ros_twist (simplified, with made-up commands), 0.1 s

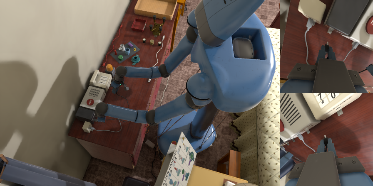R 588 -23 73, 28 16 -95, -45 -85 -27, 13. L 638 202 73, 18 -10 -98, 7 -99 11, 13. Base. Camera 277 753 1470, 8 -49 -87, -99 -11 -3

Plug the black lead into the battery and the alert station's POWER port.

right_twist: {linear: {x: 0.121, y: 0.214, z: 0.004}, angular: {x: 0.13, y: -0.07, z: 0.67}}
right_gripper: {position: 0.000}
left_twist: {linear: {x: 0.081, y: 0.109, z: 0.001}, angular: {x: -0.06, y: 0.00, z: -0.58}}
left_gripper: {position: 0.000}
cmd_vel: {linear: {x: 0.000, y: 0.000}, angular: {z: 0.00}}
